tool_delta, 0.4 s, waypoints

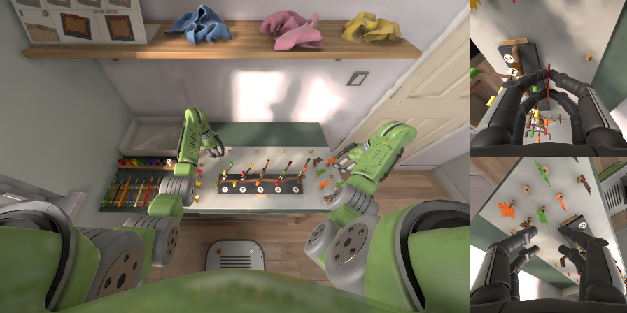R 503 654 383, -17 98 13, -59 0 -81, 34, tips 19 -25 146, 18 25 147, -18 25 146, -18 -25 146. L -86 699 470, 32 95 -8, 14 3 99, 0, tips 18 5 146, 18 -7 146, -18 -7 146, -18 6 146. Base. Head 0 57. Camera 1681, 0 84 54, 100 0 0

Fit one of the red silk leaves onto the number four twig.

R500500500500500500501t500500500i500500500m500500500r500500500 L348496501497504494500t501494497i500509496m500508496r500492496 B500500500 E500500
